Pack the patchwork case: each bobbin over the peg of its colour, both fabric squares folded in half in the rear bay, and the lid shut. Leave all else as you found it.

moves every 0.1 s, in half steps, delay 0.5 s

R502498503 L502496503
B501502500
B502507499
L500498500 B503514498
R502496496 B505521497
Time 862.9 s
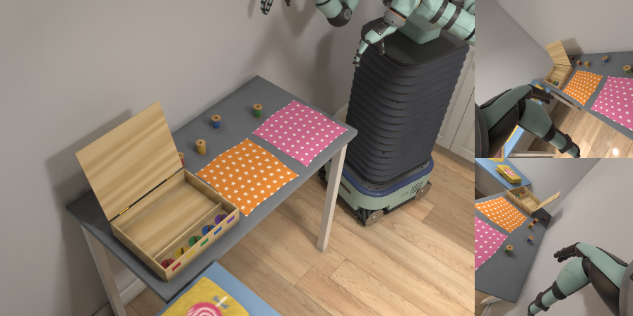C546 R530745674500600500414500448081t513490603i518589604m503590605e589760689 L594728576500600500585500552081t513510603i518411604m503410605e681710570

B508528496
B510534495
B511540494
B512546493
B513551492
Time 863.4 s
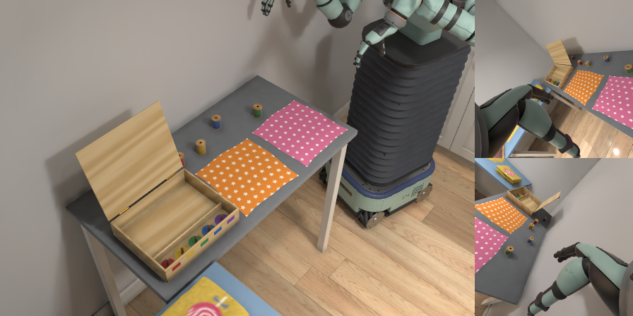C546 R531745672500600500414500448081t513490603i518589604m503590605e590760686 L594728573500600500585500552081t513510603i518411604m503410605e682710567

B515555491
B516558491
B517562491
B517565491
B518566490
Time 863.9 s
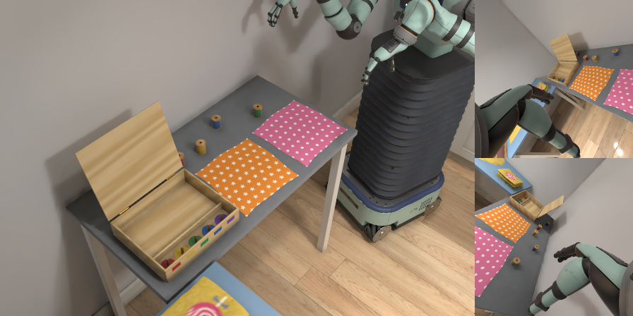C546 R537745652500600500413500450081t513490603i518589604m503590605e596760668 L597728552500600500587500550081t513510603i518411604m503410605e685710546

B519567490
B518567490
B518567490
B518566490
B517564490
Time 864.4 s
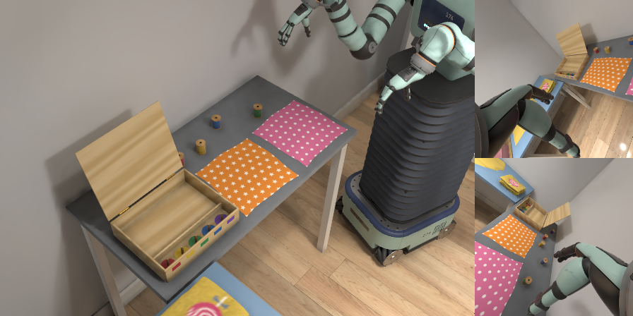C546 R545745623500600500411500454081t513490603i518589604m503590605e604760637 L602728521500600500588500547081t513510603i518411604m503410605e689710513

B517562491
B516558491
B515554492
B513549493
B512544493
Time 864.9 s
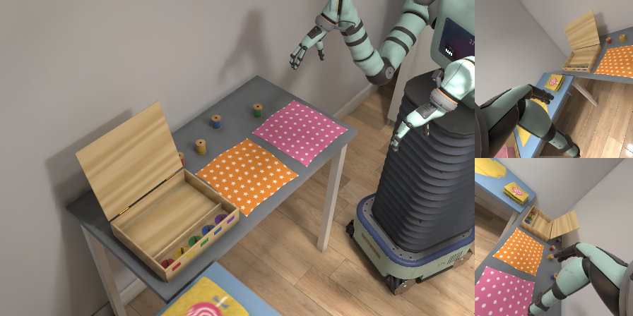C546 R552745590500600500410500457081t513490603i518589604m503590605e612760602 L606728486500600500590500543081t513510603i518411604m503410605e692710475

B510539494
B509533495
B507526496
B505519497
B503513498
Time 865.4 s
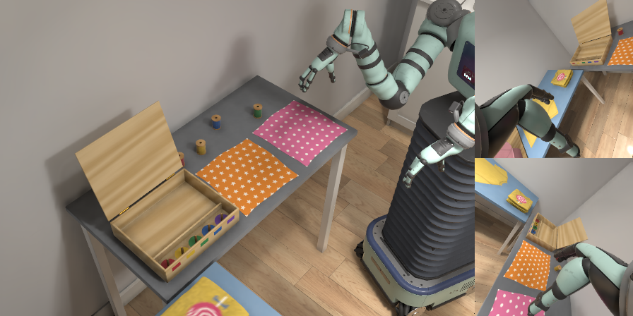C546 R557745563500600501408500460081t513490603i518589604m503590605e618760573 L607728457500600500591500540081t513510603i518411604m503410605e693710442

hold
B503501500
B510500499
B518500497
B525500496
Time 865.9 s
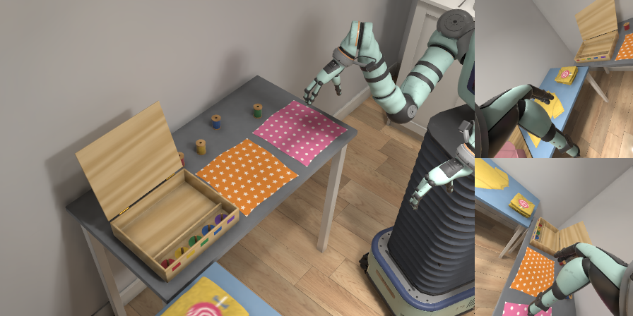C546 R560745549500600501408500462081t513490603i518589604m503590605e621760556 L608728443500600500592500539081t513510603i518411604m503410605e693710424

R493502495 B532501496
B539501495
B545501494
B550501493
B554501492
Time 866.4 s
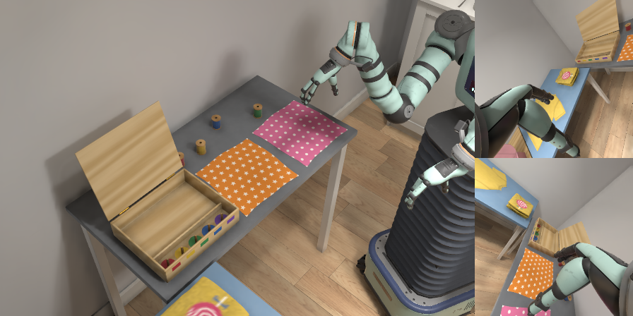C546 R554745548500600500407500462081t513490603i518589604m503590605e614761553 L601728441500600500592500538081t513510603i518411604m503410605e685711421

B558501492
B560501492
B562501492
B563502491
B562502491
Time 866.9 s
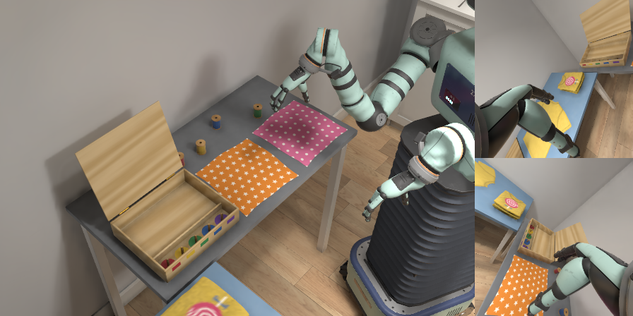C546 R530745541500600500406500465081t513490603i518589604m503590605e590760545 L574728433500600500593500536081t513510603i518411604m503410605e658710411

B560501492
B557501492
B554501492
B550501493
B544501494
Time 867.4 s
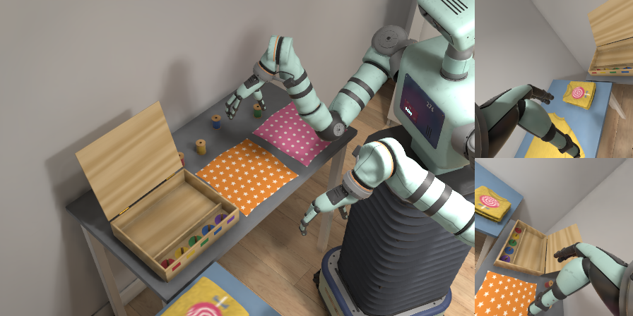C546 R500745533500600500405500467081t513490603i518589604m503590605e565760536 L542728424500600500594500533081t513510603i518411604m503410605e630710401

B538501495
B531501496
B524501497
B516501498
B508500499
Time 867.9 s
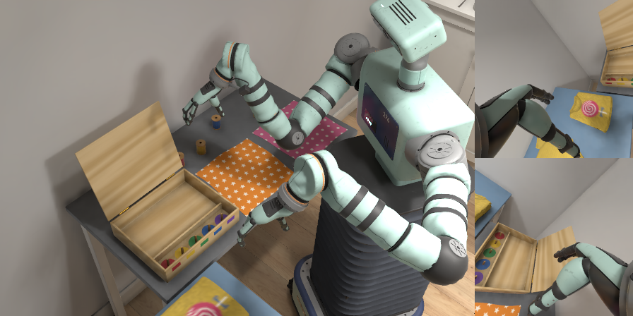C546 R470745527500600500404501470081t513490603i518589604m503590605e531760526 L507728416500600500595500530081t513510603i518411604m503410605e592710389

hold
hold
hold
hold
hold
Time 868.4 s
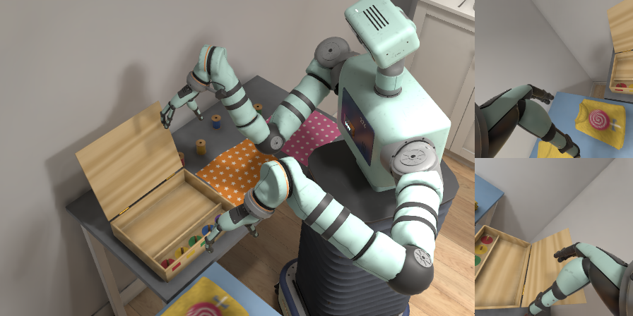C546 R459745524500600500404501471081t513490603i518589604m503590605e520760523 L495728413500600500596500529081t513510603i518411604m503410605e579710385

hold
hold
hold
hold
R501490502499500503500
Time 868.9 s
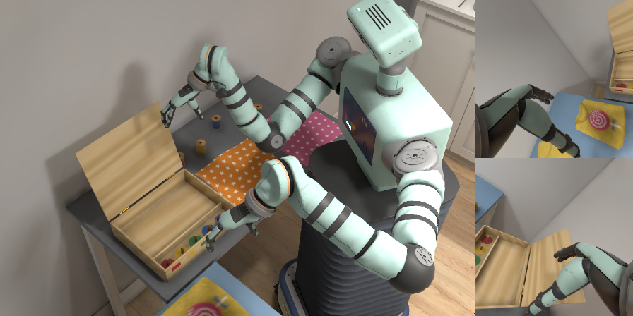C546 R459745524500600500404500471081t513490603i518589604m503590605e520760524 L496728413500600500596500529081t513510603i518411604m503410605e579710385

R495476499503498510500
R490454494505496520500
R487432489507492528500
R488412479510488538500e459486542
R494398469513486546500e451482556
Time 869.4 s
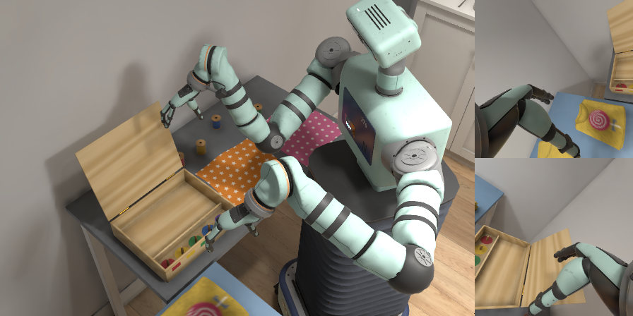C546 R459744524499600500404499471081t513490603i518589604m503590605e520760524 L496728413500600500596500529081t513510603i518411604m503410605e579710385

R503392457512482553500e446474566
R514392444511478556500e442466580
R526406429510472554500e441454594
R536434422508464546500e444442608
R542476425510460533500e451434620
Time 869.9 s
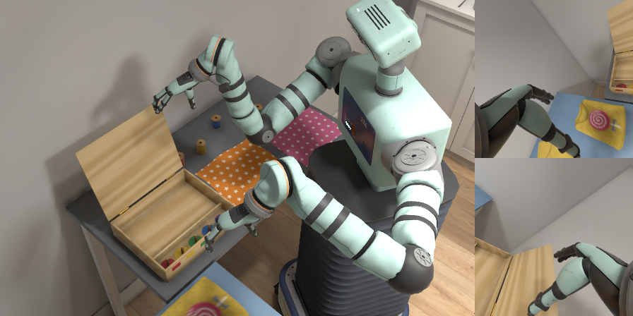C546 R455724519469595508411474462081t513490603i518589604m503590605e511756532 L496728413500600500596500529081t513510603i518411604m503410605e579710385

R540524438513460518500e464428627
R531572461516464500500e481424631
R519610496517472481500e498422633
R507632535517484465500e514424628
R501640573513496454500e529428622
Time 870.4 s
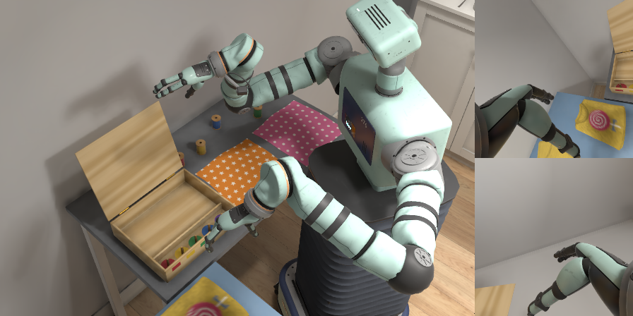C546 R461703499428569503445445437081t513490603i518589604m503590605e496742557 L496728413500600500596500529081t513510603i518411604m503410605e579710385

R500638601506508446500e542434617
R505624617500518444500e551442605
R513604619496526445500e555448591
R521584613492530449500e554458575 Le495504499
R522562598489530458500e552470562
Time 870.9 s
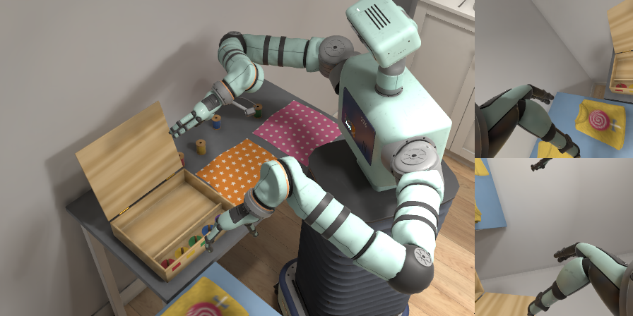C546 R465734501442581501450466420081t513490603i518589604m503590605e496721592 L496728413500600500596500529081t513510603i518411604m503410605e579710385

R522546579489528465500e544474544
R521532557491522473500e532486532
R514516536493516483500e521496520
R505506518e509496508
R505500504501502497500e499500498
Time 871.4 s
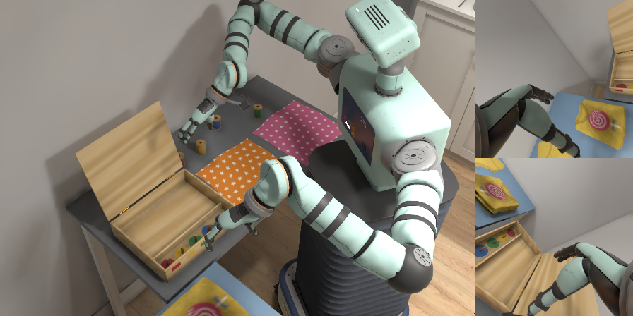C546 R469763532486599504423492436081t513490603i518589604m503590605e511709616 L496728414500600500596500529081t513510603i518411604m503410605e579710385

R502496499e496496493
R502496499e497496495
Re498504501
hold
hold
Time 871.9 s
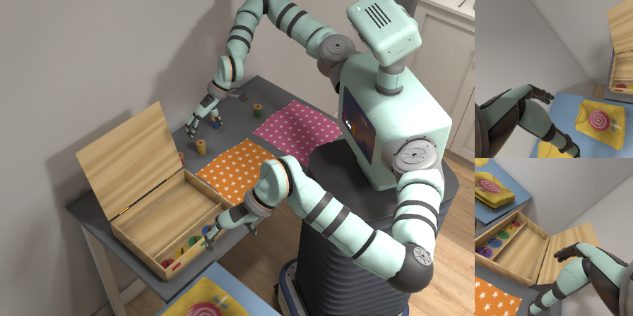C546 R473768541500600500415500447081t513490603i518589604m503590605e517706622 L496728414500600500596500529081t513510603i518411604m503410605e579710385

R502504511500502500500t500505501i500495501m500494500
R502512524500508500500t500511501i500489501m500489500
R503526545500514500500i500488501m500488500
R503536565500520500500i500494500m500498500
R504542579500524500500t500506500i500498500m500499500
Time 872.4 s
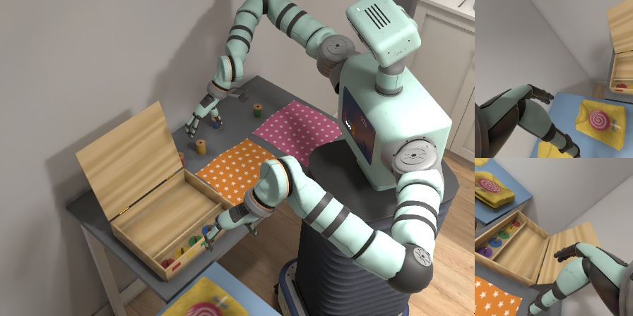C546 R473768540500600500415500447081t513490603i518589604m503590605e517706621 L496728414500600500596500529081t513510603i518411604m503410605e579711385

R504546583500528500500t500502500i500499500m500498500
R505548585501528502500t500503500i500497500m500495500
R505546585501528502500t500502500m500495500
R505546585500528500500t500505500i500499500m500499500
R505546585500528500500t500510500i500495500m500498500
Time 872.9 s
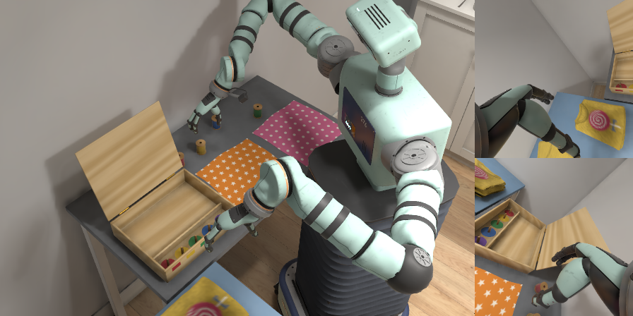C546 R473777554500600500408500460065t513501604i518577605m503581605e524708628 L496728413500600500596500529081t513510603i518411604m503410605e579711385

R507546584500528500500t499500500i500499500
R508546586502528499500t500498500
R508544586503526501500t500495500
R505544585501526502500i500501500
R506542579500526500500
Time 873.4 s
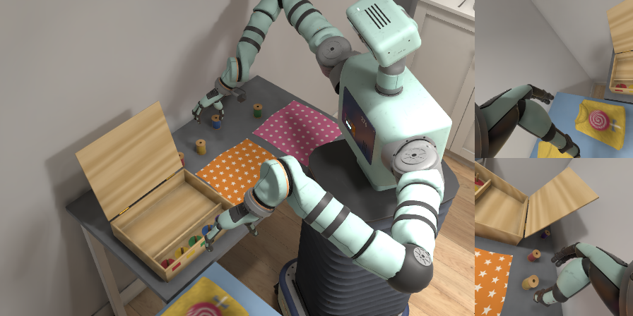C546 R473791578500600499401500487056t513507604i518574606m504576605e534709634 L496728414500600500596500529081t513510603i518411604m503410605e579711385

R509536571500524500500
R507524552501516502500
R504514530503510501500
R504504514
R502498503
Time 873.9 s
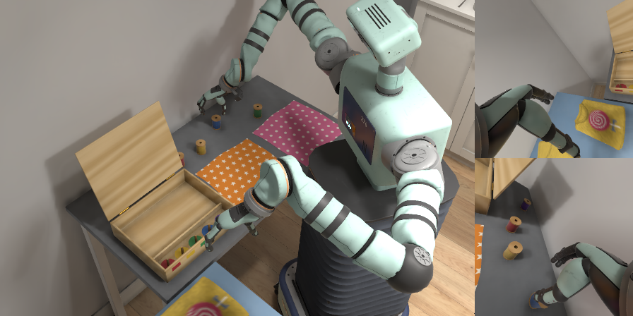C546 R474803600500600499400500510057t513505605i518574606m504574605e537709637 L496728414500600500596500529081t513510603i518411604m503410605e579711385

hold
hold
hold
hold
R503496498
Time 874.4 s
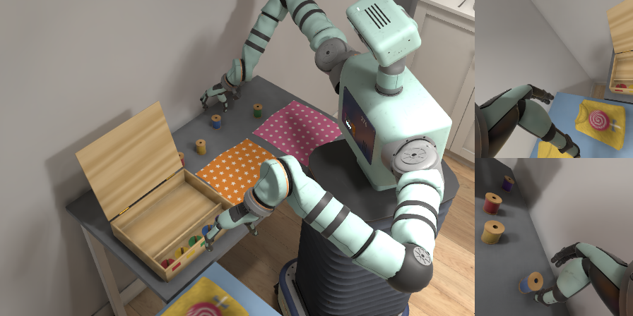C546 R475808610500600500402500521057t513505605i518574606m504574605e538711637 L496728414500600500596500529081t513510603i518411604m503410605e579711385

R503494498
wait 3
R502508499t500505500i500496500m500495500
R502522499
R502536499i500496500m500495500e478522494
R502544496t500504500i500496500m500495500e472528491
R501536497t500504500i500495500m500495500
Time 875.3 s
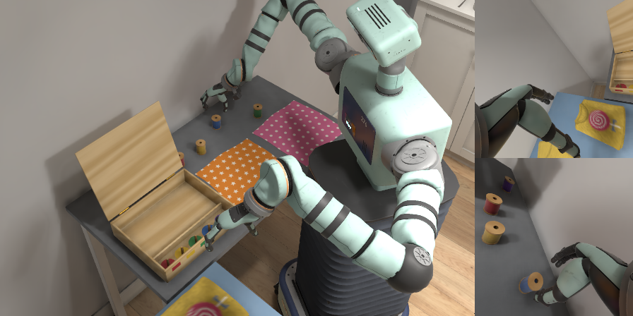C546 R475808610500600500402500521057t513505605i518574606m504574605e538710637 L496728414500600500596500529081t513510603i518411604m503410605e579711385

R503526501t500504500m500495500
R504512500t500504500i500495500m500495500
R502502499t500504500i500495500m500495500
Rt500504500i500494500m500495500
Rt500504500i500494500m500495500
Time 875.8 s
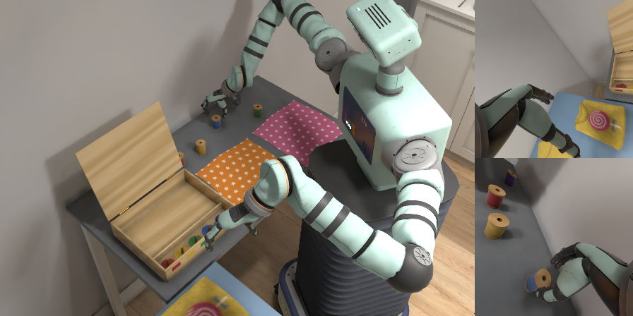C546 R475817609500600500402500521046t513510605i518569606m504568605e533716636 L496728414500600500596500529081t513510603i518411604m503410605e579711385

Rt500504500i500494500m500495500
Rt500504500i500494500m500495500
Rt500501500i500498500m500499500
R503494501t500506499i500496499m500499499
R503482501t501512498i500494498m500498499
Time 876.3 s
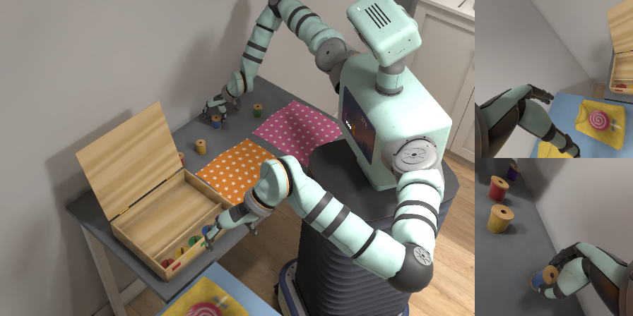C546 R475820609500600500402500521034t513515605i518562606m504561605e532718635 L496728414500600500596500529081t513510603i518411604m503410605e579711385

R501468497t501515496i500491497m500496498
R502448487t501514497
R501432474500498500500t501515496i499490497m500494498
R499442443500494500500t501514497
R499462413500490500500
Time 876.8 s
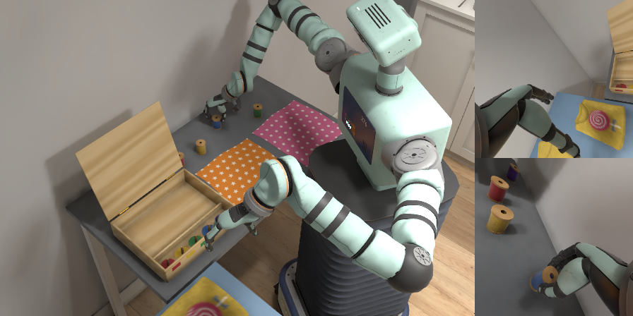C546 R475820609500600500402500521029t513516605i518558606m504558606e532718635 L496728414500600500596500529081t513510603i518411604m503410605e579711385

R498476400499490498500
R499482397499490498500
R499482397498488501500e448522470 Le497500499
R500482396498488501500
R500484396500490500500
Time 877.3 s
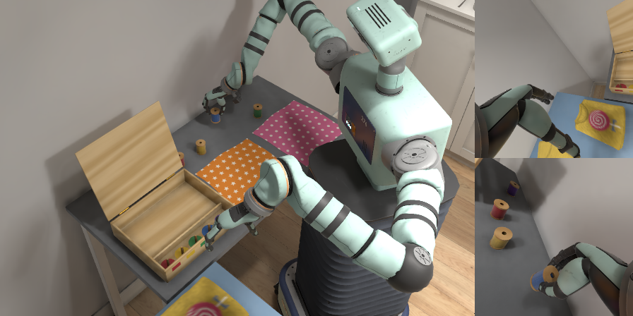C546 R475806600500600500402500518026t513518604i518557605m503557605e534712636 L496728414500600500596500529081t513510603i518411604m503410605e579711385

R503484397500490500500
R501482398498488501500
R501482398500488500500e440516440
R501482398500488500500
R503484397500490500500
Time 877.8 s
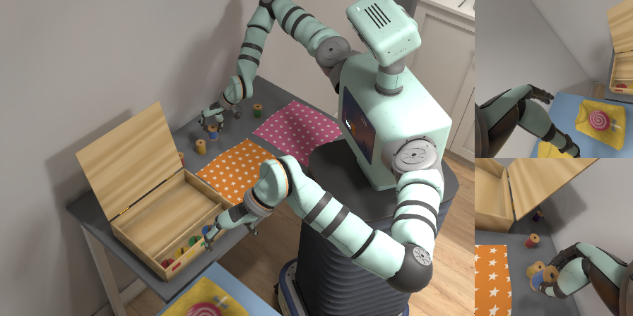C546 R474801571500600500400500508026t513518604i518557605m503557605e520719627 L496728414500600500596500529081t513510603i518411604m503410605e579711385

R503484397498490501500
R503486397498488501500
R501490398500488500500e461512412
R502494400500490500500e467508411
R502500400498490501500
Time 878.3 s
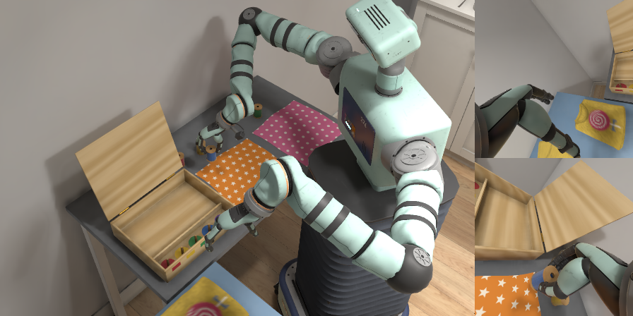C546 R474798542500600500400500497026t513518604i518557605m503557605e504724609 L496728413500600500596500529081t513510603i518411604m503410605e579711385

R501508401498488501500
R501516405498490501500
R501520417498492501500
R499518443498492501500
R500512468t500514497
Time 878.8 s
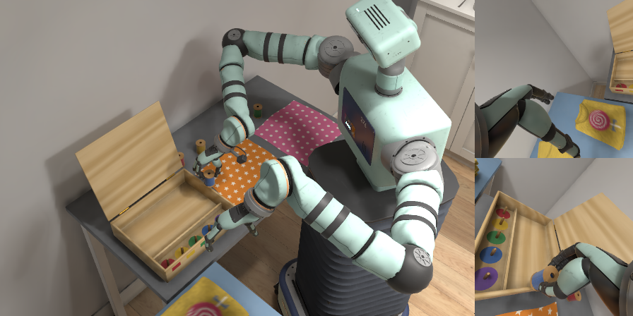C546 R475796516500600500401500488026t513518604i518557605m503557605e496727590 L496728413500600500596500529081t513510603i518411604m503410605e579711385

R501504486
hold
hold
hold
hold
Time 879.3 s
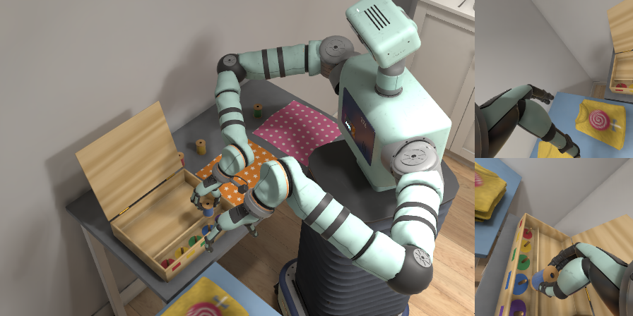C546 R474800492500600501402501479026t513518604i518557605m503557605e493734569 L496728413500600500596500529081t513510603i518411604m503410605e579711385

hold
R500498504
R501498506
hold
hold
hold
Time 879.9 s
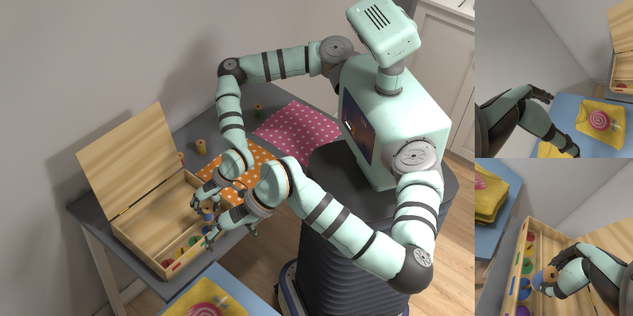C546 R474801489500600500402500478027t513518604i518557605m503557605e493735567 L496728413500600500596500529081t513510603i518411604m503410605e579711385

R502512503
R502526503502500499500
R502530503
R502530503
R502530503e503516494
R504532502e505516493
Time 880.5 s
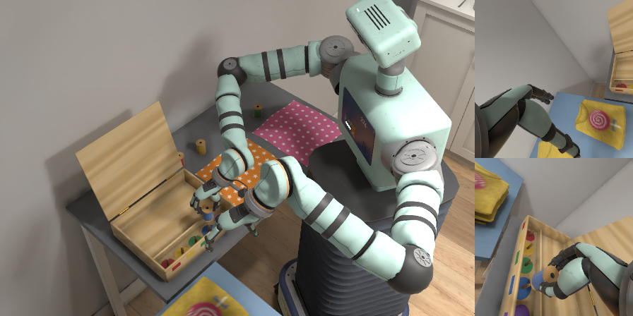C546 R474802490500600500402500478027t513518604i518557605m503557605e494736567 L496728413500600500596500529081t513510603i518411604m503410605e579711385

R503530501
R501528502
R501522502
R502514503
hold
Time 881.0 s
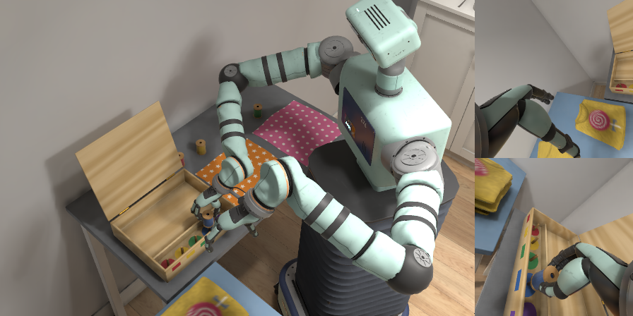C546 R474811490501600501402501478027t513518604i518557605m503557605e495741565 L496728413500600500596500529081t513510603i518411604m503410605e579711385

hold
hold
Rt500507499i500495499m500497500
Rt499500500i500499500m500499500
Rt500499500i500501500m500501500
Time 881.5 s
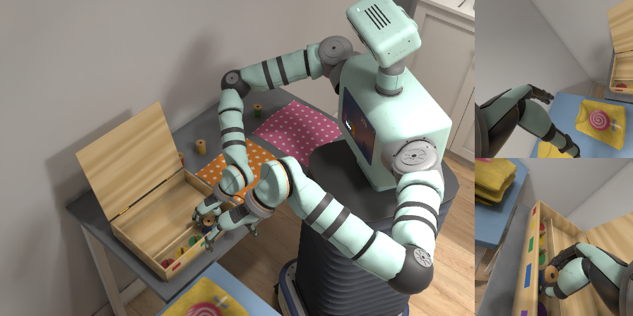C546 R475818490501600501402501478027t513518604i518557605m503557605e496745565 L496728413500600500596500529081t513510603i518411604m503410605e579711385

R501492502t500499500i500502500m500502500
R501482502t500498500i500502500m500503500
R500468504t500497500i500503500m500503500
R499450514t500492500i500509500m500509500
R496440530t500488500i500514500m500514500
R489456562t500491500e493462557
R484480592500502500500e500470581
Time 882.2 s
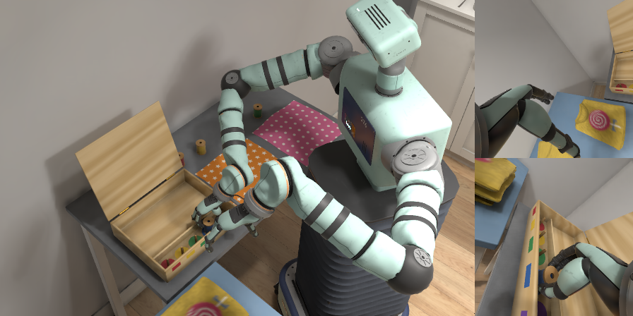C546 R474817490501600501402501478031t513516605i518559605m503559606e496744565 L496728413500600500596500529081t513510603i518411604m503410605e579711385

R485492603500504500500
R490496607i500501500
R495496607500502500500
R499498607500504500500
R501498603e534474580
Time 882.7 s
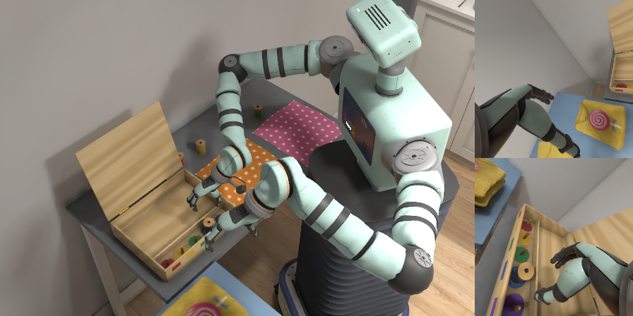C546 R472806500500600500402500478055t513505605i518572606m503573606e494737573 L496728413500600500596500529081t513510603i518411604m503410605e579711385

R500500604502504499500
R490500603
R476500599499504498500
R456502588500504500500
R436504574501504502500
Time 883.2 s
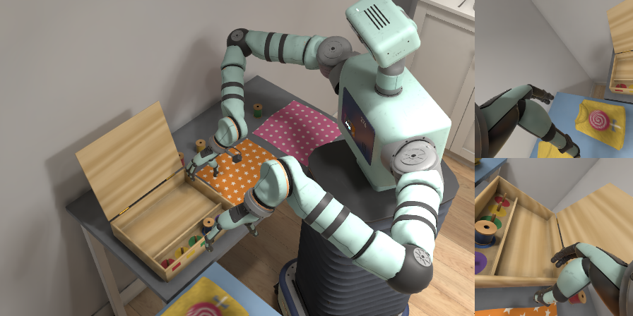C546 R470806529500600500402500481057t513504605i518574605m503574606e500732600 L496728413500600500596500529081t513510603i518411604m503410605e579711385

R424504553e499494498
R421502531500502500500e485498481
R440502512e479504475
R463500500
R483498498
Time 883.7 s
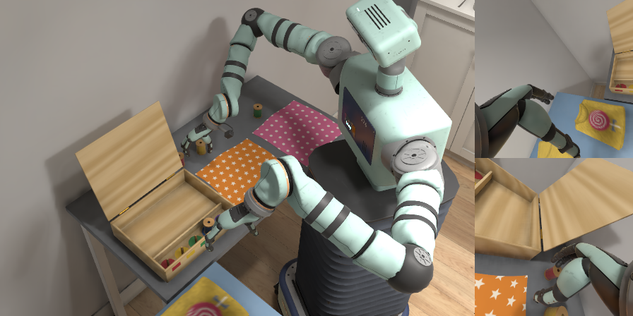C546 R460807558500600500401500485057t513504605i518574605m503574606e511725619 L496728414500600500596500529081t513510603i518411604m503410605e579711385

hold
hold
L503498501
hold
hold
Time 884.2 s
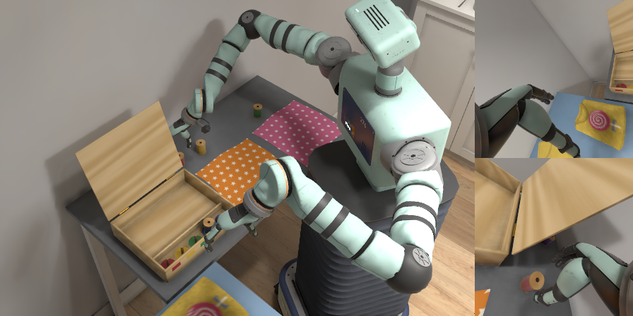C546 R445808562501600500401501486057t513504605i518574605m503574606e508725615 L495728413500600500596500529081t513510603i518411604m503410605e579711385

R502496499
R503496498
hold
R502498499
hold
